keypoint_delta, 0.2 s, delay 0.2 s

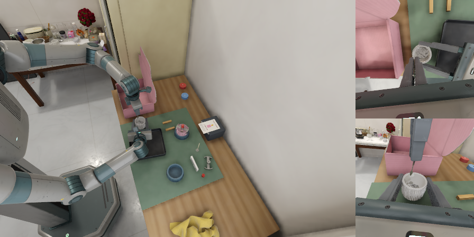R -176 936 672, -14 34 93, 99 -1 15, 65. L -186 865 683, 0 99 14, 44 13 -89, 3. Base. Camera 989, 5 80 60, 100 -6 0

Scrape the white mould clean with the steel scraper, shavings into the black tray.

R501506495510503501492504497 L503535501490500507492500498 B500500500
